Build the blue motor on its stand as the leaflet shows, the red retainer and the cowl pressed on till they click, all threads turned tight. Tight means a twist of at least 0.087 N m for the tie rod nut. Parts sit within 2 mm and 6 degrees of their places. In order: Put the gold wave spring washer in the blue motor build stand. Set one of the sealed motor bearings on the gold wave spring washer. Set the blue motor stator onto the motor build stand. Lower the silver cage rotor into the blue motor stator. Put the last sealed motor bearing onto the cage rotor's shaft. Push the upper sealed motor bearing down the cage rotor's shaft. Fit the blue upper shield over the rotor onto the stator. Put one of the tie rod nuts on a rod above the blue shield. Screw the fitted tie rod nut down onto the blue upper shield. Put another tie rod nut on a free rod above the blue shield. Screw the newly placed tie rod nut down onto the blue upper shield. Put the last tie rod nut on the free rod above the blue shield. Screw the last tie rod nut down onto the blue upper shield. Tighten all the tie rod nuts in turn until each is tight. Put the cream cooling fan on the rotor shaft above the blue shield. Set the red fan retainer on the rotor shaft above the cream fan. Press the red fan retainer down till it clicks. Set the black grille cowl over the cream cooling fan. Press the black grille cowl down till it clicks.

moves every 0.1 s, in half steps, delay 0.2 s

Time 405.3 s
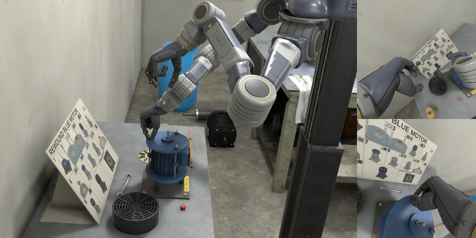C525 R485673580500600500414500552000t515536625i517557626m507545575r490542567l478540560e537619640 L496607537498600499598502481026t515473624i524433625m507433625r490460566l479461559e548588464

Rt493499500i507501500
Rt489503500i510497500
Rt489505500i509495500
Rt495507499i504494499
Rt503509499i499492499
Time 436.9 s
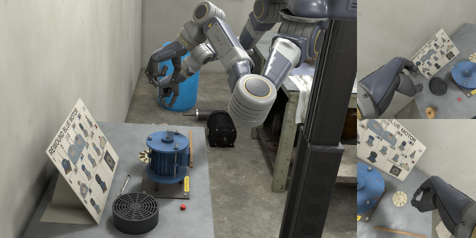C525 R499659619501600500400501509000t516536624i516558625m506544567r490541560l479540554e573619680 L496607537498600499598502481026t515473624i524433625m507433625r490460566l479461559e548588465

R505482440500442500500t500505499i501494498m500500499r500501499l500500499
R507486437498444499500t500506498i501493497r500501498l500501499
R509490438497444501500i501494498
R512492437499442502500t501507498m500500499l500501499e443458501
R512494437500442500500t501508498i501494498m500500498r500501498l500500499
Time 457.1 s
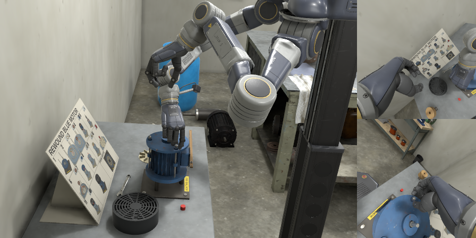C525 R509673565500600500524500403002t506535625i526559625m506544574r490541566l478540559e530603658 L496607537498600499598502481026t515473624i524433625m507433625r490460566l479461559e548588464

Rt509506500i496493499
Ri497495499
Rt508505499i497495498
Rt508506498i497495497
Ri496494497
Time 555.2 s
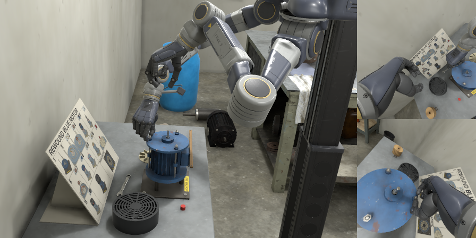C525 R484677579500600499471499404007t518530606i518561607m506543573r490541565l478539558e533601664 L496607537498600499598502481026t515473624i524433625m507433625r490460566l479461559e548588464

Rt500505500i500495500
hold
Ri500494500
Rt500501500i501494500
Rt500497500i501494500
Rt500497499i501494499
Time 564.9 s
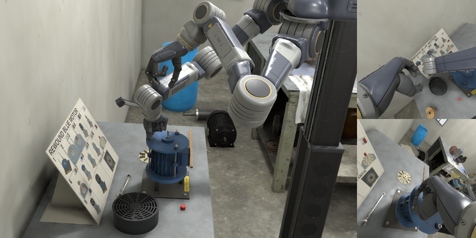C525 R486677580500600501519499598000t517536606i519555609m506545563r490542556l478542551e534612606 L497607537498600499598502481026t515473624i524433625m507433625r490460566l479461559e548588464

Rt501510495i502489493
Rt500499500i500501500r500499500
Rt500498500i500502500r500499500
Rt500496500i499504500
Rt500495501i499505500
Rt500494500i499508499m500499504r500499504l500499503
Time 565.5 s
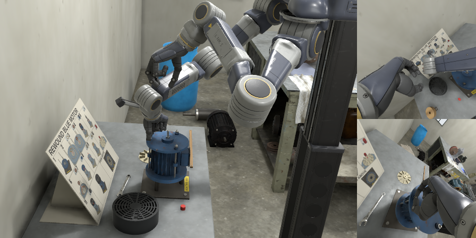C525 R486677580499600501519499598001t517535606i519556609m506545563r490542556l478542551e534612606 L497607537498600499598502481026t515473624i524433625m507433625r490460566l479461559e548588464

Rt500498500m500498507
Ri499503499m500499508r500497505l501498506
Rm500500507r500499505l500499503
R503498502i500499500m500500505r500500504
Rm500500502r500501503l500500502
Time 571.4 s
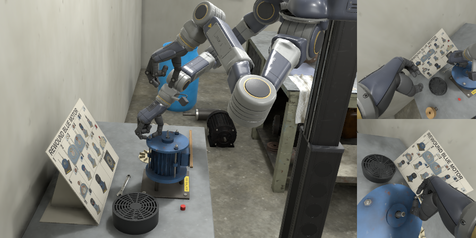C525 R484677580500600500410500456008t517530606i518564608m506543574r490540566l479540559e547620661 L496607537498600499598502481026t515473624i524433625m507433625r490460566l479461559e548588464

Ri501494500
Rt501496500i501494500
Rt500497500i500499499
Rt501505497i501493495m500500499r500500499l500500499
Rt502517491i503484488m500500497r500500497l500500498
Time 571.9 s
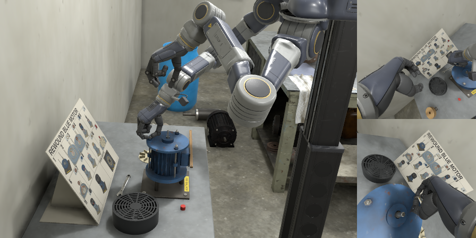C525 R484677580500600500410500456001t517534607i519557609m506543574r490540566l479540559e547620661 L496607537498600499598502481026t515473624i524433625m507433625r490460566l479461559e548588464

R503498502t503526484i505477482l500500497
Rt503524484m500500497r500500497
Rt503525483i505476481m500500497r500500497l501501498
Rm500500497r500500497l501501498
Rm500500497r500500497l501501498
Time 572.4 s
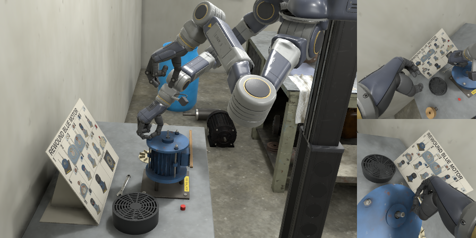C525 R484677580500600500410500456000t518535606i519556608m506544572r490540563l479540557e547620661 L496607537498600499598502481026t515473624i524433625m507433625r490460566l479461559e548588464

Ri506475479m500500497r500500497l500500498
hold
Rm500500497r500501497l500500498
hold
hold
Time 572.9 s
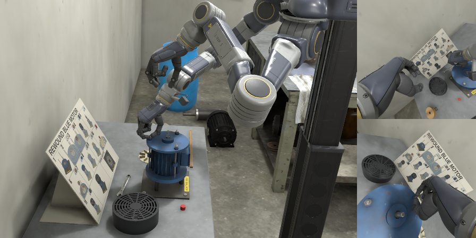C525 R484677580500600500410500456000t518536607i519556609m506544567r490540559l479541554e547620661 L496607537498600499598502481026t515473624i524433625m507433625r490460566l479461559e548588464

Rm500501498r499501499l500501499
hold
hold
Rr500502499
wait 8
R502500501500512500500
R502500501500526500500
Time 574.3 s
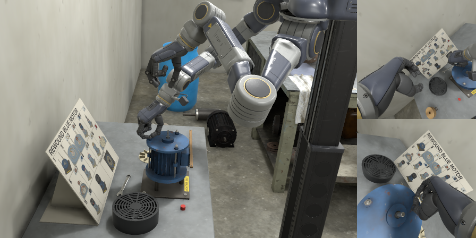C525 R484677580500600500410500456000t518536607i519556609m506545563r490543556l478542551e547620661 L496607537498600499598502481026t515473624i524433625m507433625r490460566l479461559e548588464

R503500502500532500500e504516477
R503500502500534500500
R502500501500534500500
R502500501500532500500
R503502502500532500500
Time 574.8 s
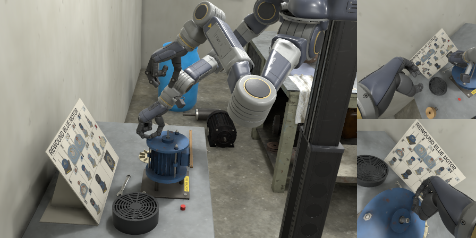C525 R485677580500600500402500480000t518536607i519556609m506545563r490543556l478542551e549623656 L496607537498600499598502481026t515473624i524433625m507433625r490460566l479461559e548588464

R502502501500532500500
R502500501500532500500
R502500501500532500500e488500474
R502502501500532500500
R502500501500530500500
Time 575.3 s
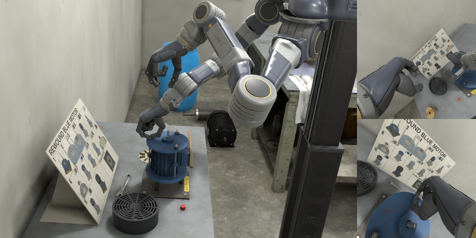C525 R485677580500600499401500510000t518536607i519556609m506545563r490543556l478542551e549626649 L497607537498600499598502481026t515473624i524433625m507433625r490460566l479461559e548588464

R502500501500518500500
hold
hold
R502502501500516500500
R502502501500530500500
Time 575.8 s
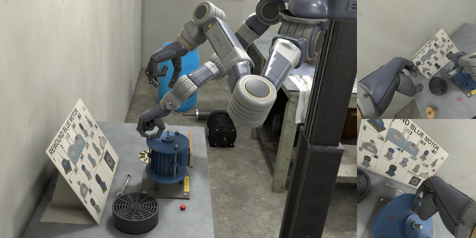C525 R485677580500600499404500527000t518536607i519556609m506545563r490543556l478542551e547627644 L497607537498600499598502481026t515473624i524433625m507433625r490460566l479461559e548588464

R502500501500536500500
R502500501500538500500
R502502501500536500500
R502500501500534500500e480488467
R502500501501522498500
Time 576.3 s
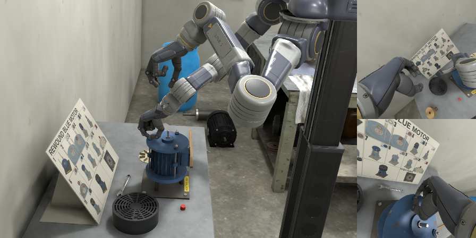C525 R485677580500600499416500554000t517536607i519556609m506545563r490543556l478542551e545626637 L497607537498600499598502481026t515473624i524433625m507433625r490460566l479461559e548588464

hold
hold
R502500501500514500500
R502502501500530500500
R502502501500536500500
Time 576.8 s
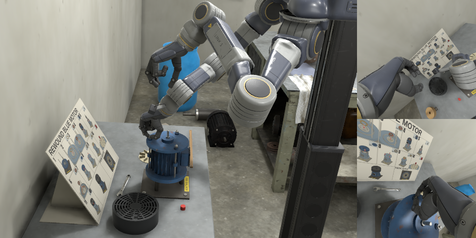C525 R485677580500600500424500565000t517536607i519556609m506545563r490543556l478542551e543625633 L497607537498600499598502481026t515473624i524433625m507433625r490460566l479461559e548588464

R502502501500538500500
R502502501500538500500
R502502501500534500500
R501502503500520500500
hold
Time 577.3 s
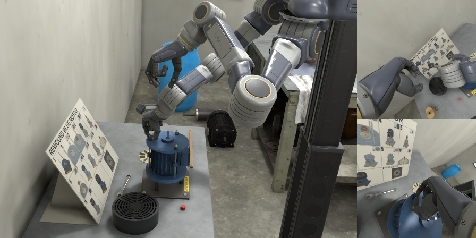C525 R486677580500600500451500587000t517536607i519556609m506545563r490543556l478542551e540623624 L497607537498600499598502481026t515473624i524433625m507433625r490460566l479461559e548588464

hold
R501502503498516499500
R501502503498530499500
R500502500500536500500
R500502500500538500500
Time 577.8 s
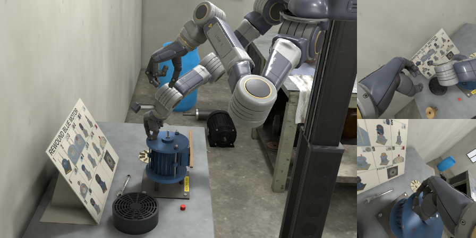C525 R486677580500600500463500593000t517536607i519556609m506545563r490543556l478542551e539621620 L497607537498600499598502481026t515473624i524433625m507433625r490460566l479461559e548588464

R501502503500536500500
R501502503500534500500
R501502503500522500500
hold
hold
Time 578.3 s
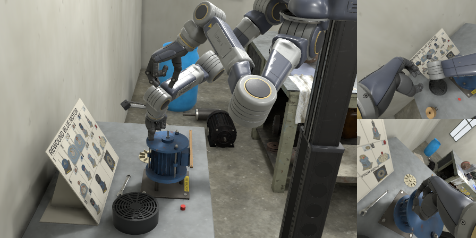C525 R486677580500600500495500600000t517536607i519556609m506545563r490543556l478542551e537617612 L497607537498600499598502481026t515473624i524433625m507433625r490460566l479461559e548588464

R501502503497512501500
R501502503498524499500
R499502502500528500500
R502502501500528500500
R501500503500518500500
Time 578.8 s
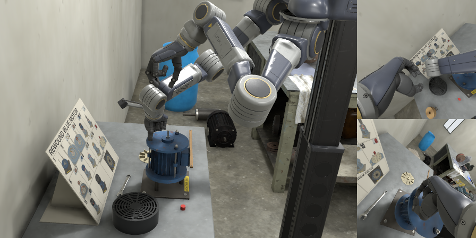C525 R486677580500600500508500600000t517536607i519556609m506545563r490543556l478542551e536615609 L497607537498600499598502481026t515473624i524433625m507433625r490460566l479461559e548588465

hold
hold
hold
R501502503t502513492i503485490
Rt500501500i500499500
Rt500498500i500501500
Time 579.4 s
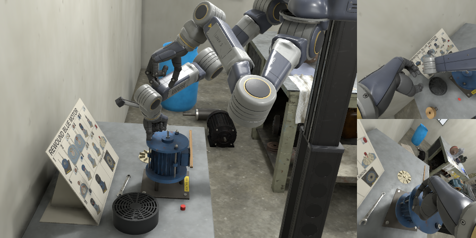C525 R486677580500600500519500598000t517536607i519556609m506545563r490543556l478542551e535613606 L497607537498600499598502481026t515473624i524433625m507433625r490460566l479461559e548588465

Rt500497500i499503500
Rt500495500i499505500
Rt501493501i499509500m500499503r500499502l500499502
R503498502t501496500i499508499m500500506r500496503l500498504
Rt501499500m500498507r500499505l500499503
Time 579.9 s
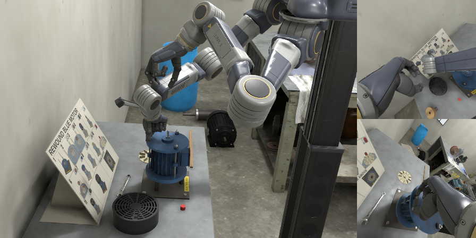C525 R485677580500600500519500598004t516532606i518559608m506545563r490543556l478542551e535612606 L496607537498600499598502481026t515473624i524433625m507433625r490460566l479461559e548588465

Ri500500499m500500506r500499503l501498503
Rm500500505r500501505l501498503
hold
Rm500500503l500500502
Rr500500502
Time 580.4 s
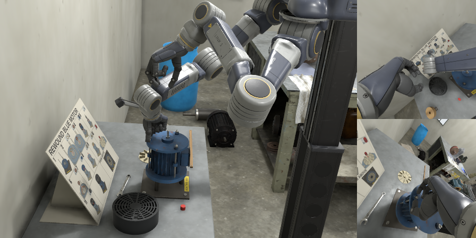C525 R486677580500600500519500598009t517530607i518565607m506543572r490541561l479539556e535612606 L497607537498600499598502481026t515473624i524433625m507433625r490460566l479461559e548588464

Rl500500501
Rl500500502
Rr500499501
hold
R502498504r500499501
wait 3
R502498504497472501500e502516527
R501498505497444501500
R504500505500434500500
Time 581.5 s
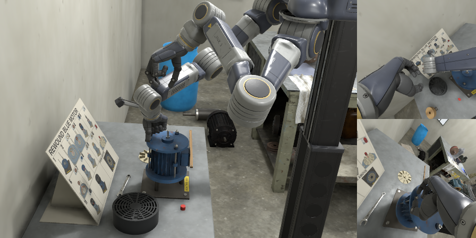C525 R485677580500600500519500598009t517530607i518564607m507543574r490540566l478539560e535612606 L496607537498600499598502481026t515473624i524433625m507433625r490460566l479461559e548588464

R502500504500434500500
R501500503500436500500
R502500501499436502500e513520557
R502498501499436502500
R501498503500434500500
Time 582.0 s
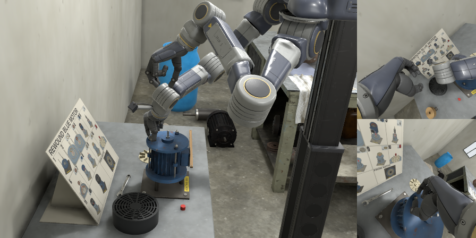C525 R485677580500600499467501594009t517530607i518564607m507543574r490540566l478539560e539621620 L497607537498600499598502481026t515473624i524433625m507433625r490460566l479461559e548588464

R501500503500434500500
R501500503500436500500
R501498503500436500500e521508559
R501498503500436500500
R501500503500436500500
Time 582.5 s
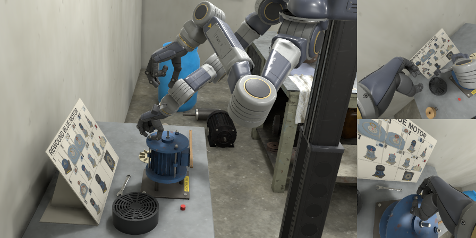C525 R485677580501600500415501552009t517530607i518564607m507543574r490540566l478539560e545626636 L496607537498600500598502481026t515473624i524433625m507433625r490460566l479461559e548588464

R502500501498434499500e517496557
R502500501498434499500
R502500501499436502500e501480552
R500498500499436502500
R499498502500440500500
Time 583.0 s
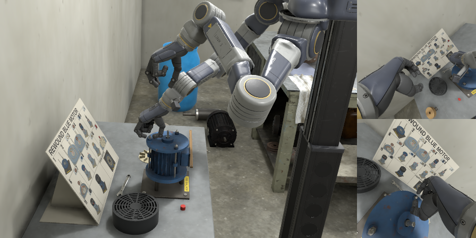C525 R485677580501600500400501498009t518530606i518564607m507543574r490540566l478539560e550626652 L496607537498600499598502481026t515473624i524433625m507433625r490460566l479461559e548588464

R501498503500462500500
R501498503
hold
hold
hold
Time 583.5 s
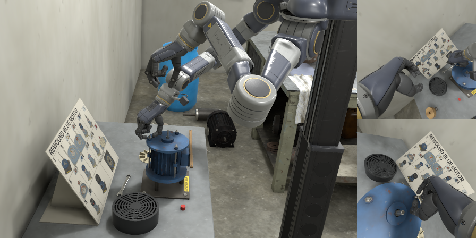C525 R484677580500600500412501453009t518530606i518564607m507543574r490540566l478539560e548620661 L496607537498600499598502481026t515473624i524433625m507433625r490460566l479461559e548588464

hold
R503500499
hold
R503500499
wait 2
Rt500504500i500496500
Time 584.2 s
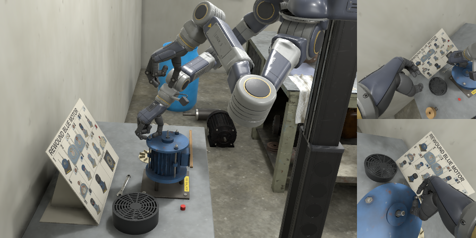C525 R485677580501600500412501453009t518530606i518564607m507543574r490540566l478539560e548620660 L496607537498600499598502481026t515473624i524433625m507433625r490460566l479461559e548588464

Rt500505500
Ri501495500
Ri501495500
Ri501495500
Rt500496500i500495500
Ri500498500
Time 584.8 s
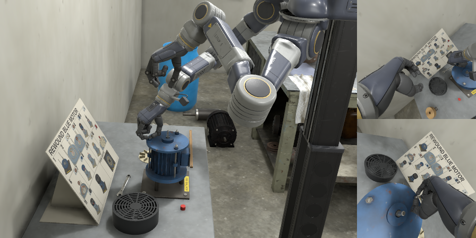C525 R485677580501600500412501453002t518535607i518560608m507543574r490540566l478539560e548620660 L496607537498600499598502481026t515473624i524433625m507433625r490460566l479461559e548588464

Rt501508495i501492495m500500498r500500499l501501499
Rt503520489i504484488m500500497r500500497l501501497
Rt504526483i506478482m500500497
Rt503524484m500500497r500500497
Rt504525483i506476481m500500497r500500497l500500498
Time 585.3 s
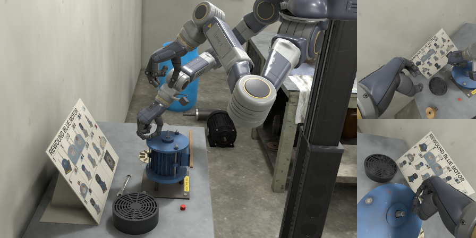C525 R484677580501600500412501453000t518535605i519556608m507543573r490540565l479539559e548620660 L496607537498600499598502481026t515473624i524433625m507433625r490460566l479461559e548588464

Rm500500497l501500498
Ri506476480m500500497r500500497l501501498
Rm500500497r500500497l500501498
hold
Rt503524482m500500497r500501497l500500498
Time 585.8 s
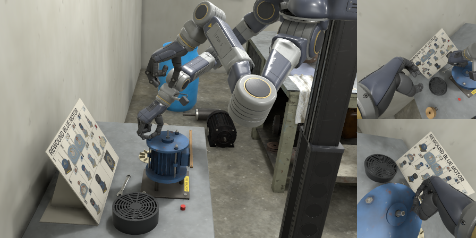C525 R485677580500600500412501453000t518536606i519557609m507544568r490540561l479540555e548620660 L497607537498600499598502481026t515473624i524433625m507433625r490460566l479461559e548588464

hold
Rm500500497l500501498
hold
Rm500501499r499501499
hold
hold
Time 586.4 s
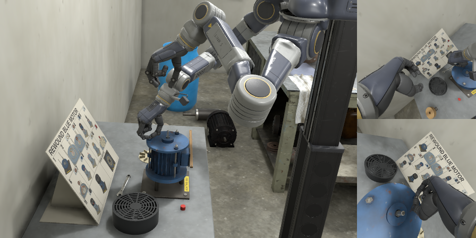C525 R485677580500600500412501453000t518536606i519557609m507544563r490541557l478541552e548620660 L497607537498600499598502481026t515473624i524433625m507433625r490460566l479461559e548588464

Rm500501499r500502499
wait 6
R502500501500512500500
R502500501500526500500
R502500501500532500500
R503500502500534500500e504514477
R503502502500532500500
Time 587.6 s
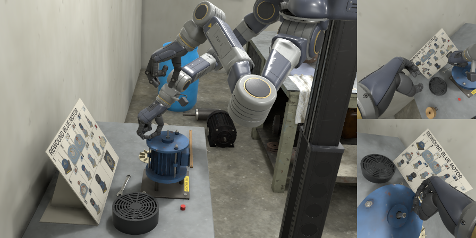C525 R485677580501600500409501458000t517536606i519557609m507545562r490543556l478541551e549622658 L496607537498600499598502481026t515473624i524433625m507433625r490460566l479461559e548588464

R503502502500532500500
R503502502500532500500
R503502502500530500500
R503502502500518500500
hold
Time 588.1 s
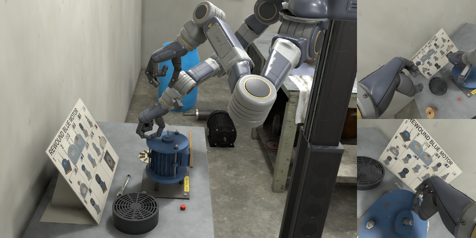C525 R485677580500600500400500491000t517536606i519557609m507545562r490543556l478541551e551626652 L496607537498600499598502481026t515473624i524433625m507433625r490460566l479461559e548588464

hold
R503502502501516498500
R503502502501530498500
R503502502500536500500e484500472
R503502502500536500500
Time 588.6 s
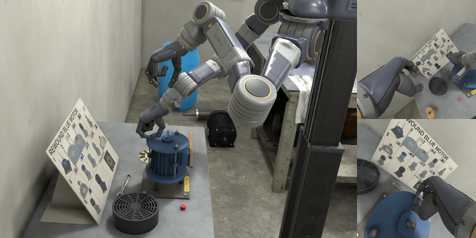C525 R485677580500600499400500501000t517537606i519557609m507545562r490543556l478541551e550627649 L496607537498600499598502481026t515473624i524433625m507433625r490460566l479461559e548588464

R503502502500536500500
R503502502500534500500
R503502502501522498500
hold
hold
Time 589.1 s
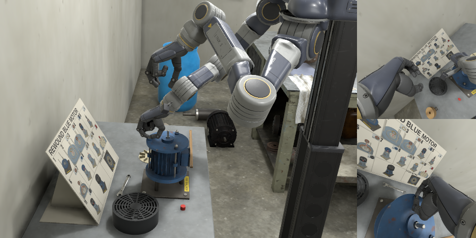C525 R485677580500600499407500537000t516537606i519557609m507545562r490543556l478541551e547627641 L496607537498600499598502481026t515473624i524433625m507433625r490460566l479461559e548588464

R503502502500512500500
R503502502500526500500
R503502502498530499500
R503502502498528499500
R505502503501518498500
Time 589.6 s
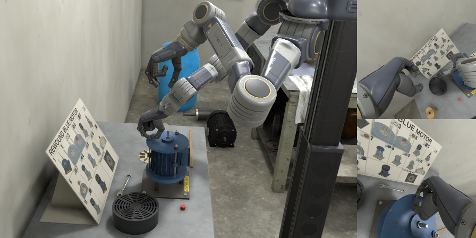C525 R485677580500600500412500548000t516537606i519557609m507545562r490543556l478541551e546627637 L496607537498600499598502481026t515473624i524433625m507433625r490460566l479461559e548588464

hold
hold
Rt507524483i506475479
R503498502500500500500
hold
hold
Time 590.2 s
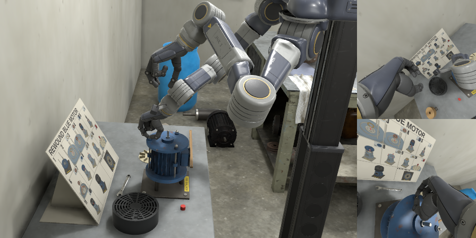C525 R485677580500600500420500560000t516536606i519557609m507545562r490543556l478541551e545626634 L496607537498600499598502481026t515473624i524433625m507433625r490460566l479461559e548588464

hold
Rt506521486i505478482
Rt503510495i502489494
Rt500499500i500501500
Rt500498500i500502500
Rt500496500i499504500
Rt500495500i499505500
Rt501495500i499506499m500499504r500498504l500499502
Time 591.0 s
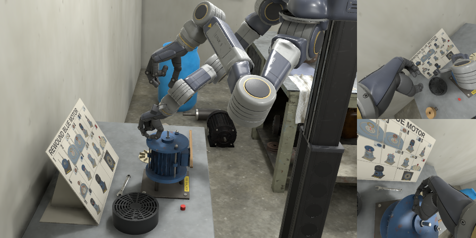C525 R485677580500600500420500559000t516536606i519557609m507545562r490543556l478541551e544626634 L496607537498600499598502481026t515473624i524433625m507433625r490460566l479461559e548588464

Rm500498507l501497503
Rm500499508r500498507l500498505
Rt501500500i500500499m500499507
Ri500499500m500500505r500500503l500500503
Rr500500502
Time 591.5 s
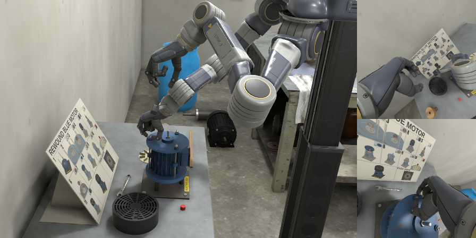C525 R485677580500600500420500560009t517530606i518564608m507543568r490541560l479539554e544626633 L496607537498600499598502481026t515473624i524433625m507433625r490460566l479461559e548588464

Rr500500502l501500502
Rm499500501
Rr500500502l500500502
Rt500499500i500501500
R502486504500496500500l500500501
R502472504498492499500
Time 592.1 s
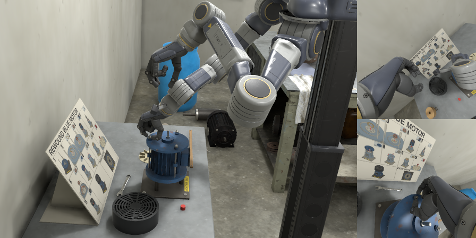C525 R485677580500600500420500560008t517530606i518564608m506543574r490541565l479539559e544626633 L496607537498600499598502481026t515473624i524433625m507433625r490460566l479461559e548588464

R502466501498476499500
R504468498500458500500
R506472494500448500500
R505474491499444502500e505496543
R505476487499444502500
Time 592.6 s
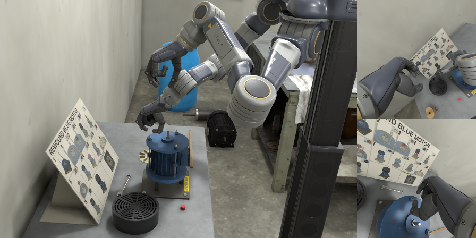C525 R485670579501600500408501539009t517530606i518564608m506543574r490541566l478539560e545626638 L496607537498600499598502481026t515473624i524433625m507433625r490460566l479461559e548588464

R506476485500444500500
R509478485500444500500
R510480483500444500500
R514482480500444500500e490480532
R517484480498444499500e486476531
